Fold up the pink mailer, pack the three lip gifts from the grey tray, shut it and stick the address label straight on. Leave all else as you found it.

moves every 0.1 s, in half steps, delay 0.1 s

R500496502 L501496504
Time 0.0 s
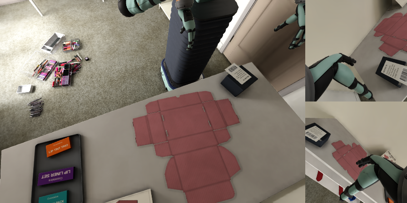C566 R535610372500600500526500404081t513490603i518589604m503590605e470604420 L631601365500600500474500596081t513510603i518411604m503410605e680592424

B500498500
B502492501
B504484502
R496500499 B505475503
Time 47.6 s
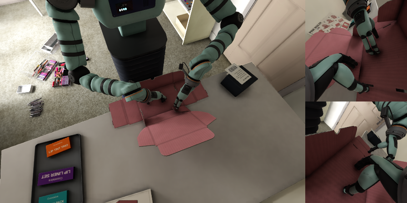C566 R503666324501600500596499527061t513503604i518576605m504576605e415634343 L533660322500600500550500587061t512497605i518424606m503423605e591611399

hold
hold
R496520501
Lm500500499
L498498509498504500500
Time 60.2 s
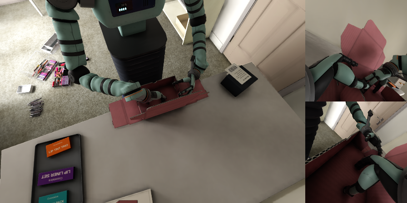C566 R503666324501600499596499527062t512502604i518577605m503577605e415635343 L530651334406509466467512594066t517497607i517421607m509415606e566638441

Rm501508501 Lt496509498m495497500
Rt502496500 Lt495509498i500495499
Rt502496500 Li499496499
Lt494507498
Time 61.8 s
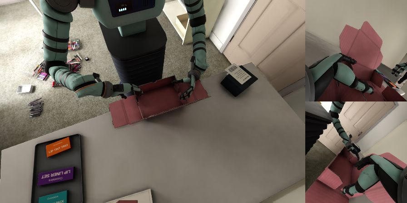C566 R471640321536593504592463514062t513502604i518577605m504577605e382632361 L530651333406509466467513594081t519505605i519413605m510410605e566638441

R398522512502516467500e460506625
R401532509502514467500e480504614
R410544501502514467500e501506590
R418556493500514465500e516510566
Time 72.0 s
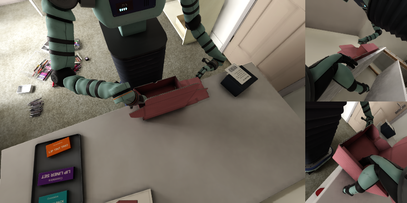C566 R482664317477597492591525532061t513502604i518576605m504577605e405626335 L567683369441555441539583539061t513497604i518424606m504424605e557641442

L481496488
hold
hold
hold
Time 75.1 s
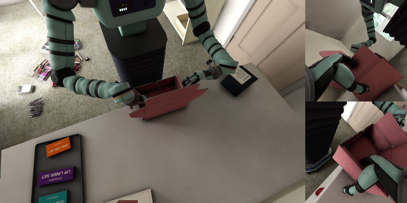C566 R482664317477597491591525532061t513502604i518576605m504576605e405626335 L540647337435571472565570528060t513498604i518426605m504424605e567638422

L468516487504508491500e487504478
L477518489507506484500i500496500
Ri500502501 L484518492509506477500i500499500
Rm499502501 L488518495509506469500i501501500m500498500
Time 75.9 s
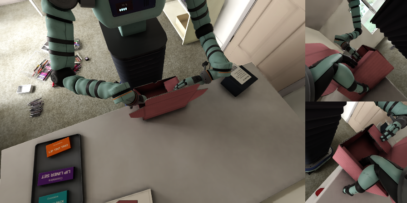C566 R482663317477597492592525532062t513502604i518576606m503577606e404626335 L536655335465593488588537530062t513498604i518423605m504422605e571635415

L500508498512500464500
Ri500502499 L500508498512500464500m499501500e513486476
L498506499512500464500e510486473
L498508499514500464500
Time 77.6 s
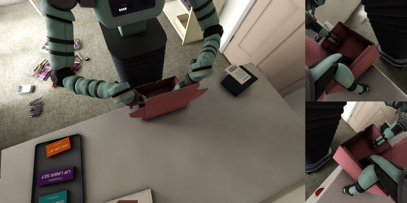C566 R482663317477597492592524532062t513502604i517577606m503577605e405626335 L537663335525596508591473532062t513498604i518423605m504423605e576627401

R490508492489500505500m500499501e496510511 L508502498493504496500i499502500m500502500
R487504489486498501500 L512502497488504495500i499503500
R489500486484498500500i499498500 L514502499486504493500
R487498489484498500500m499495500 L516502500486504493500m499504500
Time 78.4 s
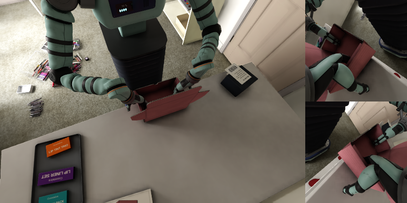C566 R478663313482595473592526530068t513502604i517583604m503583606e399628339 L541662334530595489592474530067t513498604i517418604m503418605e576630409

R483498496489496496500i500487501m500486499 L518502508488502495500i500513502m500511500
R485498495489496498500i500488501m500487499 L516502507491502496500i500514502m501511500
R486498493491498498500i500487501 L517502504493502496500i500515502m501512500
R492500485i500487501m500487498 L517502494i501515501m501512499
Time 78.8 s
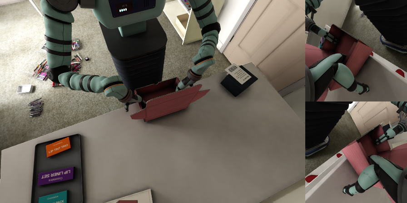C566 R477663312485593467592526531065t513502604i518580605m503579606e396629342 L543662335531593482592475531064t513498604i517421605m503421606e577631413

R500500475i500486501m500487498 L517502484i501515501m500511499
R506498464498498500500m501487498 L518500473501498498500e493498479
R508498455i500486501 L523500466500496498500m500510499
R509498451498498500500 L524500461500496498500i500514500
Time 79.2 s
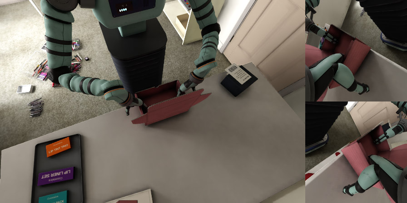C566 R479663305486593466592525532063t513502604i518579605m504578605e399627338 L545663329532593482591475532063t513498604i518422605m503423605e576630409

R509500451498498500500i499485501m500487498 L524500461i500515500
R509498451498498500500e528494479 L524500461500498498500m500511499
R508498449498498500500m500486498e530494480 L524500463500496498500
R509498451498498500500i500485500 L524498463i500515500
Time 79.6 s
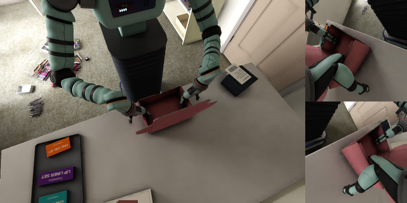C566 R483663295487593467591524534063t513502604i518578605m503578605e406626333 L549663320532593483591475533062t513498604i518423605m503424605e575628401

R507498453497498503500i500484500 L525498465
R505498460497498503500m500486498 L522500472500496498500
R501498469496498501500i500484500 L520500479
R495500481493498497500m500486498 L516500490495500495500
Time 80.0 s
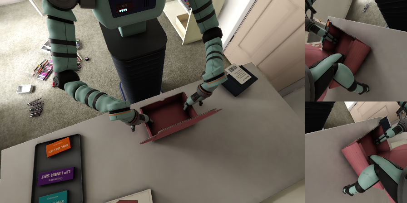C566 R487663287487593466590525535063t513502604i518578605m503577605e411623330 L551663313532593484590475535062t513498604i518423605m503424605e574626396

R492500492489498496500i500483500 L513500501488502495500i500516500
R489502498484496493500 L510502508484504493500
R487502499482496492500m501486498 L510504508482504494500
R487506499482496492500 L510506508480504494500
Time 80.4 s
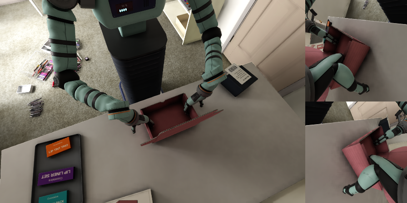C566 R487662287494591458591523536061t513502604i518576605m503576605e408625332 L551662312533590473591477535061t513498604i518424605m504424605e574628399

R489508496482496492500 L512510507480504494500
R486510495482496494500m500488498 L514512505482504494500m500508498
R486512495484498493500 L514514507484504493500
R486514495485498495500m499490498 L514516507486504493500i498513499e491518531
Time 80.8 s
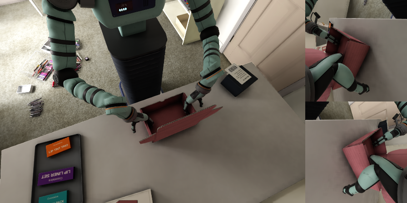C566 R487662287501587450592520535058t513502604i519574606m504573605e406628336 L551662312533587464591480536059t513498604i519426606m504427605e573630404

R486516493485496497500i498488500m499491498 L514518505486504491500m500505499
R486518493485496497500m499492498 L514520505486504491500
R486518493i498490499m500494498 L514520507488506491500i498511500m500503500
Ri498491500 Li498510500
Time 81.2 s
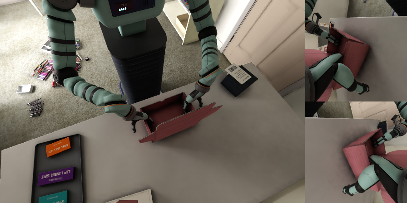C566 R488662288503585447592519535057t513502604i518573606m503572605e405628337 L551661312534585460591481537058t513497604i519427605m504427605e572631405

R486518491490496500500m500496499 Li498509500m499502500
Ri498492500m500496499 Li497509500m499501500
Ri498493500m500497500 Li497509500
Rm500498500 Li497508500m499500500
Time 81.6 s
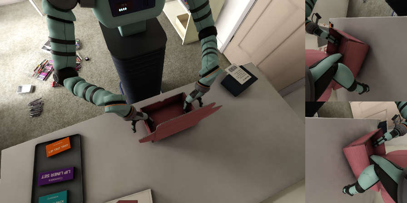C566 R488662288502585447592519535058t513502604i518573606m504573605e405628337 L551661312534585460591480537059t513497604i518426605m503427605e572631405

Ri499494500m500498500 Li498508500
R488516493i499494500m500499500 Lm500499500
R492514494i499495500 L509516504i499507500
R497510497490496500500m499500500 L505512503492504494500
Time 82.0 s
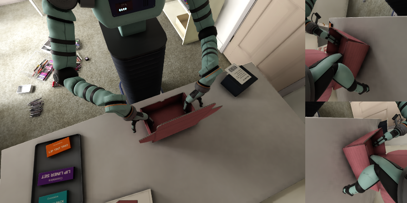C566 R488662287502585447592520535059t513502604i518574606m504573605e406628337 L551662312535585461591480537059t513497604i517426605m503425605e572631405

R503504497494496501500i499496500 L498506500497502495500m500499500
R510494500501498504500m499501500 L495496497501502496500i499506500m500498500
R513486501510500506500i499497500m500502500 L492488494510500500500i499504500
R513478501518504508500i499498500m501503500e529484475 L490478494518496506500i500502500
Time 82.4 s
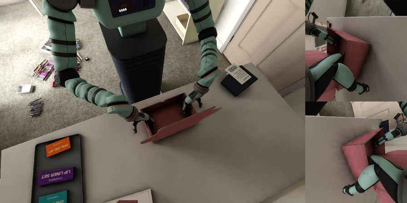C566 R489661287498587450591522536058t513502604i517571606m503574605e408627334 L550662311536587465590477536058t513497604i516430605m503424605e571631402

R509466502527506508500i500500499 L491466498526494512500i501499500
R505456503532506507500i501504500 L496454499528492516500i501495500
R500444500534506504500i501505500 L500444500527492520500i501494500
R496440499535506500500 L502442501524494525500i501495500
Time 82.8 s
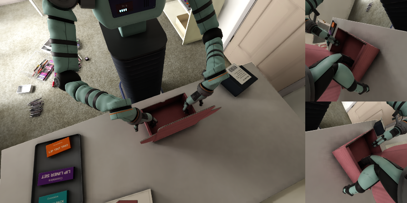C566 R490653287491595471591519537060t513502604i517574605m504576605e413620326 L549653311526595485591481537060t513497604i517427606m503424605e575623392

R489450498533504492500 L510450506519496526500
R483466496528504487500 L516464508513498528500
R478482495521502485500 L519480510506498525500
R479494497513500487500 L517494510501500520500
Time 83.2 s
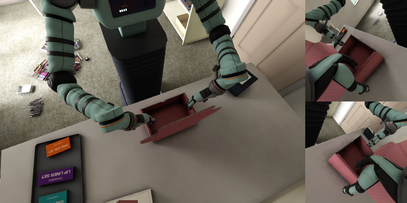C566 R488645287499600492593504537061t513502604i517576605m504576605e411615323 L551645313507600495593495537061t513497604i518424606m503424605e579618390

R487498499506500492500 L510500508e496508507
hold
hold
hold
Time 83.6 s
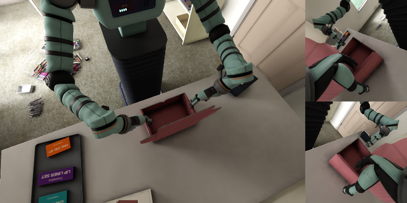C566 R486645287502600495593500537061t513502604i517576605m504576605e410616323 L552646313502600495593500537061t513497604i518424606m503424605e579619392

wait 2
R499498504 L499496506
hold
R499498502
hold
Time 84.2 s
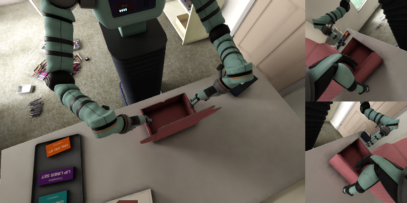C566 R486646287502600495593500537061t513502604i517576605m504576605e410616323 L552645314502600495593500537061t513497604i518424606m503424605e579619392

hold
R496500499 L503502505500498502500
R491504498500498500500 L506504509500496502500
R493508497 L506508509
R496510499500498500500 L503510505
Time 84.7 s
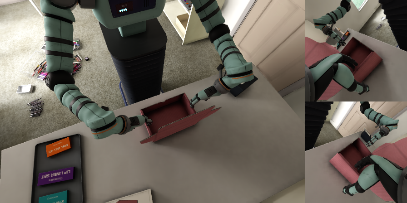C566 R485647286502600495593500538061t513502604i517576605m504576605e410616324 L553646315501600495592500539061t513497604i518424606m503424605e579620394

R496512501 L501512504
R498512500 L500514502
R498514500i500501500 L500514502
R498516500i501500500 L500516502
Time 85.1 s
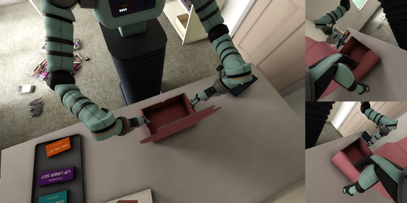C566 R485648286503600495592499538061t513502604i517576605m504576605e410617324 L554649315501600495592501539061t513497604i518423605m503424605e578621394

R500516500 L500516500501500498500
R501510498 L500512498
R500496498 L500498500
R500480500i502500501 L500480500
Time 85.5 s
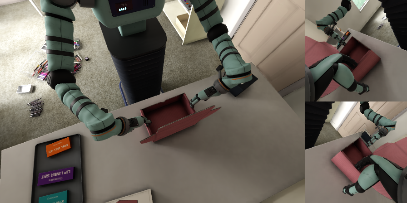C566 R485649286504600496592498538061t513502604i517577605m504576605e410617324 L554649315500600494592502539061t513497604i517423605m503424605e578621394

R500464502m499500501e500488492 L498464500
R499458504 L499458504
R497472507i499500500 L497472507
R497488505
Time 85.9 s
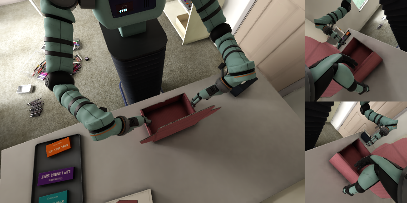C566 R485643286502600495592500538062t513502604i519577606m503577606e410614322 L554643315502600495592500539061t513497604i518424605m503423605e581618393

hold
hold
R500498500 L500498500
hold
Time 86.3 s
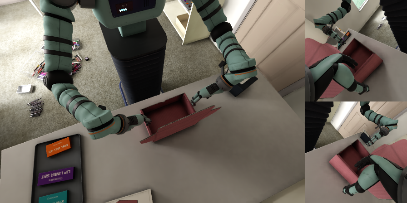C566 R485642286502600495592500538062t513502604i518577606m503576606e410614322 L554642315502600495592500539061t513497604i518424605m503423605e581618393

hold
R499496502
hold
hold
R500496500
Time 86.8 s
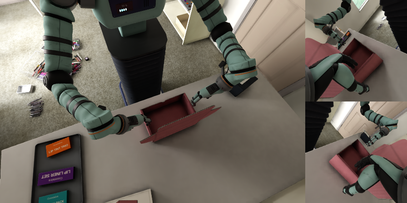C566 R485642286502600495592500538062t513502604i518577606m503576606e410614322 L554642315502600495592500539061t513497604i518424605m503423605e581618393

L499496502
Re501508494 L499494502e501510494
R499496502e497514488 Le506516490
Re496518484 Le512518489
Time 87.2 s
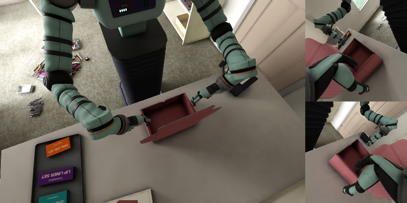C566 R485642286502600495592500538062t513502604i518577606m503576606e409616321 L554642315502600495592500539061t513497604i518424605m503423605e582620393

R500494502e496518482 L500494500e516516488
R500494502e495520481 Le518518488
Re495522479 Le522520487
Re494524477 Le521522485
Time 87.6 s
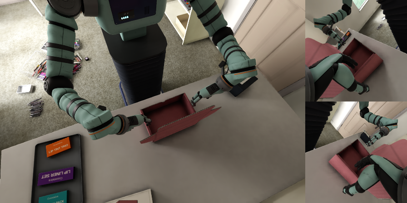C566 R485642286502600495592500538062t513502604i518577606m503576606e408620317 L554642315502600495592500539061t513497604i518424605m503423605e586624390

Re494522475 Le521524483
Re496522474 Le521522483
R499496502e496522476 Le521520483
Re497520478 Le519518483
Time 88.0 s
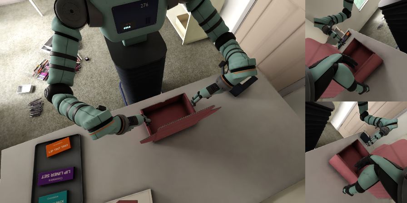C566 R485642286502600495592500538062t513502604i518577606m503576606e406625312 L554642315502600495592500539061t513497604i518424605m503423605e591629387

Re499516480 L500498502e517516486
R500498502e500514484 Le513514487
Re501512487 L499498502e508512490
R499498502 L499498502e504508493
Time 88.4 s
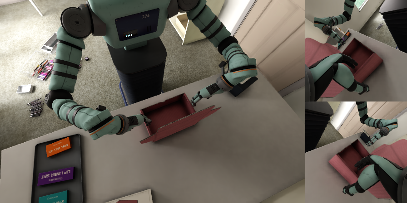C566 R485642286502600495592500538062t513502604i518577606m503576606e406628308 L554642315502600495592500539061t513497604i518424605m503423605e594632385

hold
hold
hold
hold
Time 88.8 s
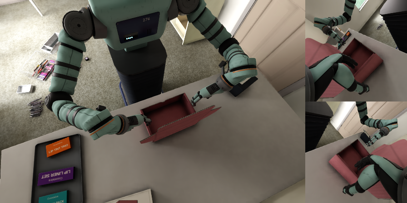C566 R485642286502600495592500538062t513502604i518577606m503576606e406628308 L554642315502600495592500539061t513497604i518424605m503423605e595632385

hold
R491498496500508500500t500497500i500502499m500502499 L505496503499492502500t500494500i500504500m500505500
R480496492502518500500 L510490506497482505500
R469494491502528500500t500498500i500502500 L512486507495476505500i500504500m500505500
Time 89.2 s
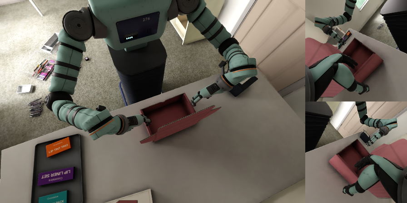C566 R483642285502600495594500534064t513501604i518577605m503577605e403628308 L554642315501600495590502543057t513495604i518426605m503426605e595633387

R464492488502534500500 L514484509494472508500t500497500i500501500m500501500
R462492486504536499500 L516484508494468510500t500490500i500506500m500503500
R459492485504536501500 L518484508494468510500t500498500i500501500m500501500
R459492483502538501500 L519482510494468510500t500492500i500505500m500504500e501516529
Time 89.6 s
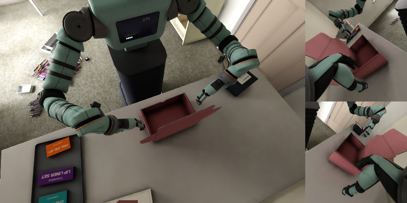C566 R476641282501600498600499509066t513500604i518579606m503578605e394627312 L558639317496599490578509561045t513488604i518430606m503429605e597635394

R459494481502538500500 L517482510494468510500t500504500i500499500m500501500
R453496476502538500500e469500518 L516482508494468510500
R447500465502538501500e471500517 L516482508494468510500m500499500
R439508451502538500500e474500519 L516484508492468510500
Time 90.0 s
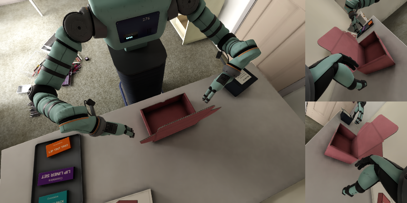C566 R466640276500600499598499480066t513500604i518579606m503578605e386626316 L562635318492598484560518578046t513489604i518431606m503431605e598637400

R430512438500538500500e476500518 L516482508492468508500
R427514433500536500500e481502515 L516480507492468508500
R424516430500536502500e488502511 L514478505489468507500
R423518428499538502500 L511476502485470506500
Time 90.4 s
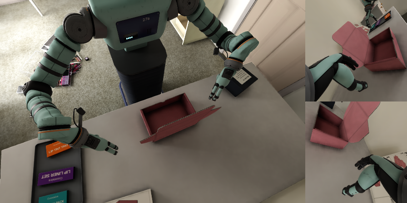C566 R451643262501600501589499453066t513500604i518579606m503578605e381626319 L565631319491596475538526589048t513491604i518430606m503430605e597640405

R423518428498538500500 L508472498481472507500
R423516428498538500500 L507472494479474505500
R424516430499538502500 L505470495478474503500
R423516428499538502500 L505470495480474503500
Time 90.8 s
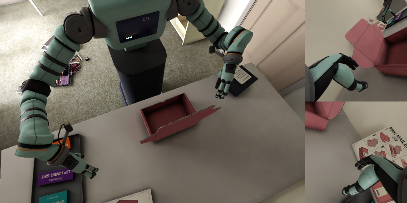C566 R434647246501600501571500430066t513500604i518579606m503578605e380625320 L567625318494591460517541590048t513491604i518430606m503430605e594644407

R423516428498538500500 L505472497481474505500e477526489
R423516428498540500500 L505476497482478504500e474526488
R426516429499538502500 L503482497486484501500
R428516431499536502500 L502488500
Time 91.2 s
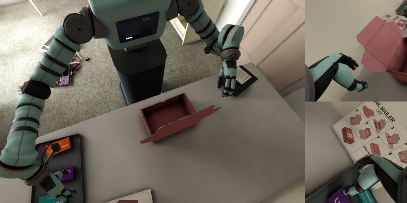C566 R417652229501600501548500412066t513500604i518579606m503578605e384623316 L569620316500585447501553585048t513491604i518430606m503430605e590649405

R433514434499536502500 L500496502498498500500
R444512445499530502500
R457508459499524502500
R476502477
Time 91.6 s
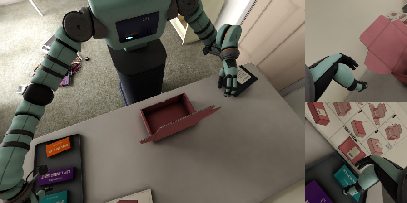C566 R403656216501600501526501403066t513500604i518579606m503578605e392619309 L569619316501584446499554584048t513491604i518430606m503430605e590649404

hold
hold
hold
hold
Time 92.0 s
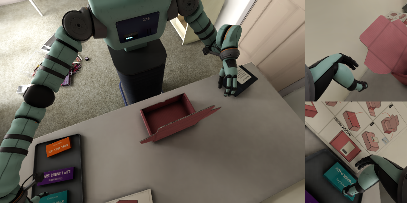C566 R401656213500600501522500403066t513500604i518579606m503578605e393618308 L569619316501584446499554584048t513491604i518430606m503430605e590649405

hold
R503496503
R503496505 L503496503
hold
L500498502
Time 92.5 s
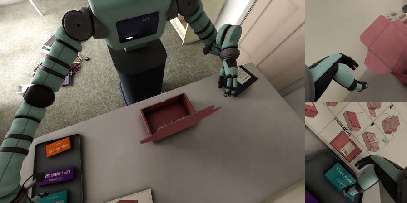C566 R402656214500600500523500403066t513500604i518579606m503578605e393618309 L569619316501584446499554584048t513491604i518430606m503430605e590649405

L500498502
hold
R500498508502502500500
R499502521506500501500
R497508530509500504500
R497510530511500504500
